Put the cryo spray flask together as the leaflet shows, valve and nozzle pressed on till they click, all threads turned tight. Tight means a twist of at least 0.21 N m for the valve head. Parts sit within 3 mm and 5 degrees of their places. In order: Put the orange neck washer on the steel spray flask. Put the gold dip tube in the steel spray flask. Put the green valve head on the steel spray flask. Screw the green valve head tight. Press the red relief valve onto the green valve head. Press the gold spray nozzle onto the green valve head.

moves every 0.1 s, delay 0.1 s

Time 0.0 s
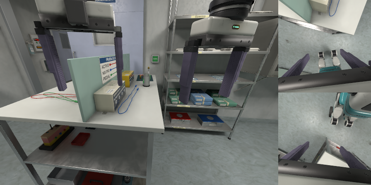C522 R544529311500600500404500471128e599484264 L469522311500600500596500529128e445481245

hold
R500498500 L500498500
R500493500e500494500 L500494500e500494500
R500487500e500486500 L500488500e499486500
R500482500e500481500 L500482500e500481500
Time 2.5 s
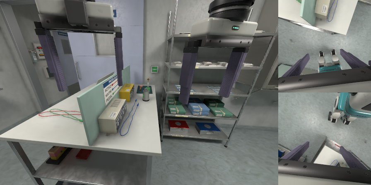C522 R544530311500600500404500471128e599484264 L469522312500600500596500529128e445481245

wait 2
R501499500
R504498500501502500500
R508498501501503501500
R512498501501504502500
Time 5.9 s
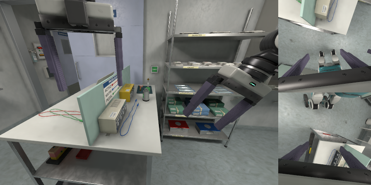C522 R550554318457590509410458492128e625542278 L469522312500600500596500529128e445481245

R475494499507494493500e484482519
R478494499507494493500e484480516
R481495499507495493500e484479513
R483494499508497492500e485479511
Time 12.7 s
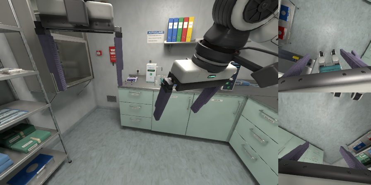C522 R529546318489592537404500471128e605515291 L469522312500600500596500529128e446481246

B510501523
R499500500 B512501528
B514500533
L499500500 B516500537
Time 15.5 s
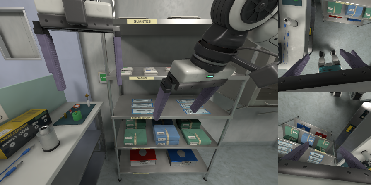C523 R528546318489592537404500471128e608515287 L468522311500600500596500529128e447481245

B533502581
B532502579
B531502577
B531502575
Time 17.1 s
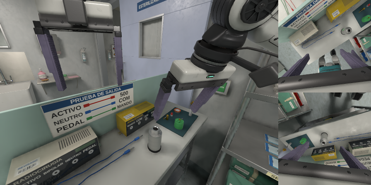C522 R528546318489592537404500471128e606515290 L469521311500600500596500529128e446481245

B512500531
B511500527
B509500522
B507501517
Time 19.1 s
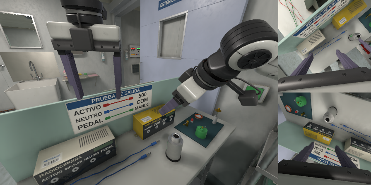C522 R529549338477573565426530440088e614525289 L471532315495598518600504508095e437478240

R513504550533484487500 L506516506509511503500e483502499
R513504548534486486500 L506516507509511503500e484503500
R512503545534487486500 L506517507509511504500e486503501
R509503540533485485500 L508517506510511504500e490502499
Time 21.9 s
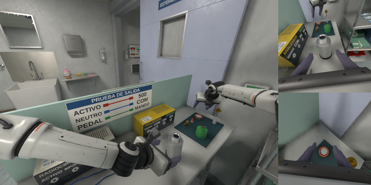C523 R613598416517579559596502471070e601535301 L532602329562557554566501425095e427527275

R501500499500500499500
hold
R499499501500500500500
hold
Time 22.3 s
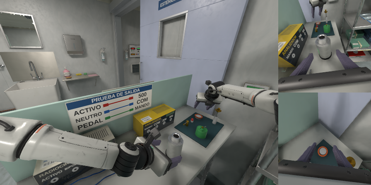C523 R615598415518580558595500470070e601535302 L533603329562557554565500424095e427529276

hold
R499513499 L505506504
R498525498 L510513509500500499500e505521505
R499530498 L513516511e508526506
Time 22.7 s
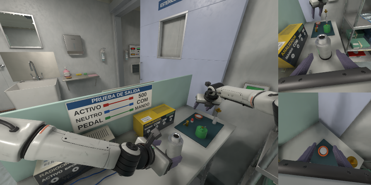C522 R614600416518580558595500470070e601536302 L533604330562557554565500424095e428530276

R498529499 L513515511e511523505
R499525499 L513513510e512522504
R500519500 L512512510
R499510500 L511510510
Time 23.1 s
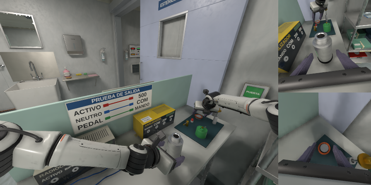C522 R614614415518580558595500470070e600541303 L540611336563556554565499424095e432540278

L511509509e513512502
L507506505
hold
hold
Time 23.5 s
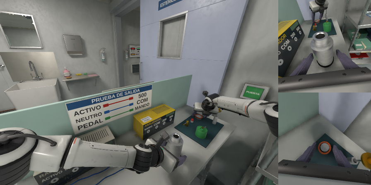C522 R613616415518580558595500470070e600542303 L543615339563556554565499424095e437545279

R500500500500500500480 L499500500500500500465
hold
hold
hold
hold
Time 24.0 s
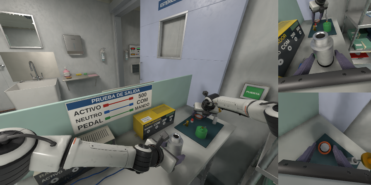C522 R614616415518580558595500470064e600543303 L543615339563556554565500424072e437545279

hold
hold
L500499500500500500492
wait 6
R500487500
R498474498
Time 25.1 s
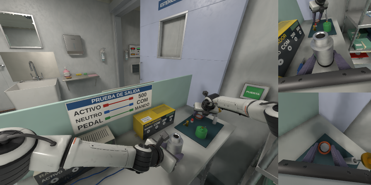C523 R614616415518580558595500470053e600542303 L543615339563556554565500424067e437545279

R491468492e514485489
R483468486e518484484
R474470479e520484481
R468474473e520489481
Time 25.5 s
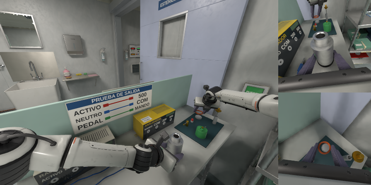C523 R609603411518579558595500470053e606536299 L543614339563556554565500424067e437545279

R466478470e518493481
R466480468
R466483466
R465485465
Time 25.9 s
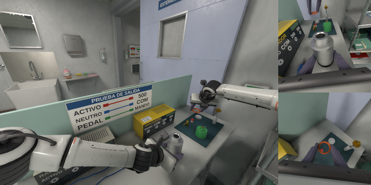C523 R595592398518579558595500470053e614532291 L543614339563556554565500424067e437545279

R465487464
R465488464
R465490463
R466492462e500493498
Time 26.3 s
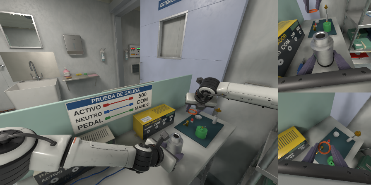C523 R580585382518579559595500470053e617530287 L543614339563556554565500424067e437544279

R466494462e497489500
R465495462
R466496461
R466497460
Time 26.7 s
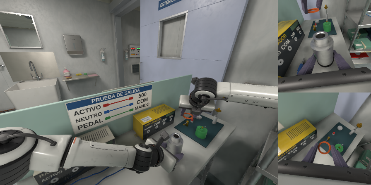C522 R565581366518579559595500470053e616527286 L543614339563556554565500424067e437545279

R465499460
R466502461e482485512
R469505464e480485513
R474508469e480488513
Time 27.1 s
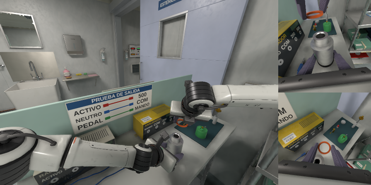C523 R550580348518579559595500470053e610522290 L543614339563556554565500424067e437544279

R483513480
R492515490
R497510497
R499504499
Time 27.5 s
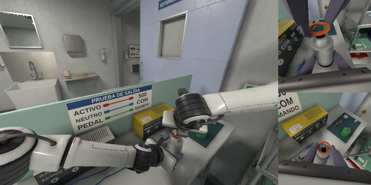C523 R542585339518579558595500470053e604519295 L543614339563556554565500424067e437544279

hold
hold
R500503500
R500507499
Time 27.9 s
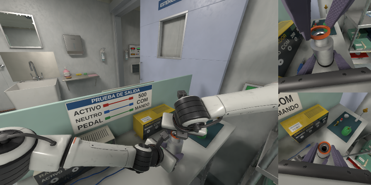C523 R542586339518580558595500470053e603519295 L543614339563556554565500424067e437544279

R500509499
R500510499
R500512500
R500512500500500500513
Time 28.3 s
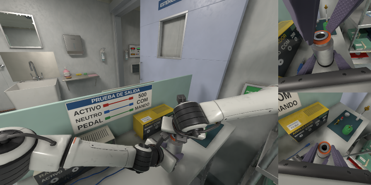C523 R542591338518580558595500470053e603521296 L543614339563556554565500424067e437544279

R500507500
hold
hold
R500500500
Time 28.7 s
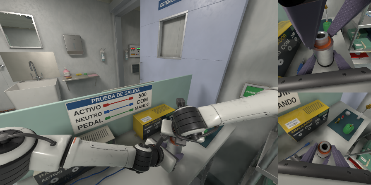C523 R542593338518580558595500470066e603522297 L543614339563556554565500424067e437544279

hold
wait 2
R500487500
R501475500
R507471504500501500500e509489489
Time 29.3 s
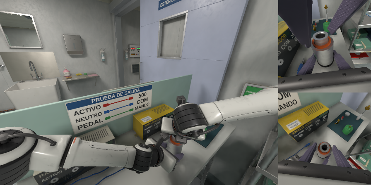C523 R542589339518580558595500470066e603522297 L543614339563556554565499424067e437544279

R516472509500503500500
R527478517500506500500
R537486524500507500500
R541491527499508500500
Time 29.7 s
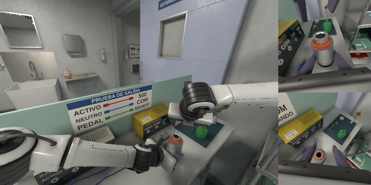C522 R551579344521580556593500464066e609520291 L543614339563556554565500424067e437545279

R542492528500509500500
R541493528500508500500e511507490
R541495528500508500500e509504491
R541497529500508500500
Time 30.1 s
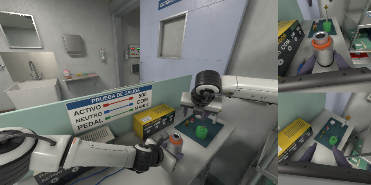C523 R570576357528581552588500453066e616524286 L543614339563556554565500424067e437545279

R540498529500508500462
R540499529500509500500
R540500529500509500500
R540501529501508500500
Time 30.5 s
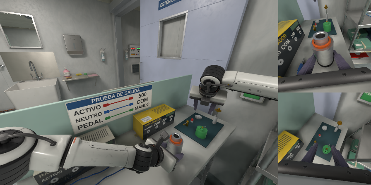C523 R588575370534582547581500442045e617526285 L543614339563556554565500424067e437544279

R541502529501508500500e495498505
R541503528500508500500
R540503528500508500500
R540505527500508500500
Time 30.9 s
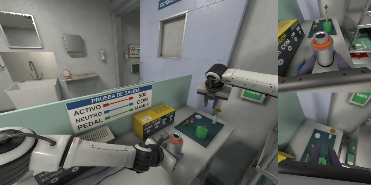C523 R604576382538582542574500433028e615526288 L543614339563556554565500424067e437544279

R541505526501508500500
R541506524501507500500
R540506521501507500500
R534505516501506499500
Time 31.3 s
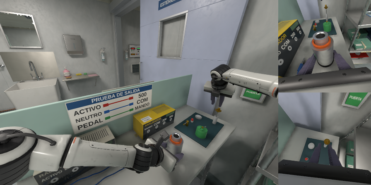C523 R625579394543583536564500423028e608527294 L543614339563556554565500424067e437544279

R524503511501504499500
R512501506501502500500
R503500502
hold
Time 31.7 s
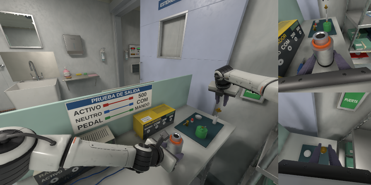C523 R635580398545583534560500420028e602530300 L543614339563556554565500424067e437544279

hold
R500509501499501499500
R500518501
R499521501
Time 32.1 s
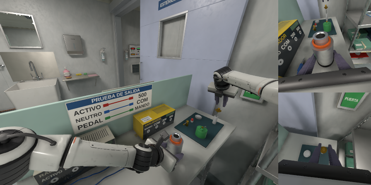C522 R635583398546582533559500419028e601530301 L543614339563556554565500424067e437544279

R500518500
R500511499
R500503500
hold
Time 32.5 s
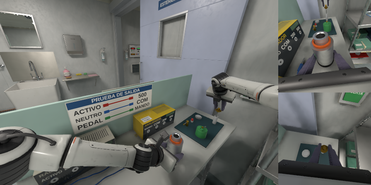C523 R634589398546582533559499419028e602533301 L543614339563556554565500424067e437544279

R499499500500500500482
hold
hold
R500500500
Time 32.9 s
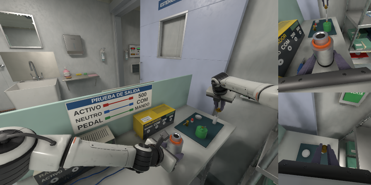C523 R634589398546582533559499419013e602533301 L543614339563556554565500424067e437544279

hold
hold
R500500500500500500497
R500500500500500500497
R500500500500500500497
R500500500500500500505
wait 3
R500487500
R500474500
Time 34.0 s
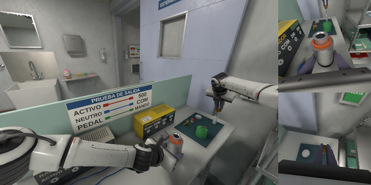C523 R634589398546582533559499419013e602533301 L543614339563556554565500424067e437544279

R500467499
R499465499
R497464499
R493466496500499500500
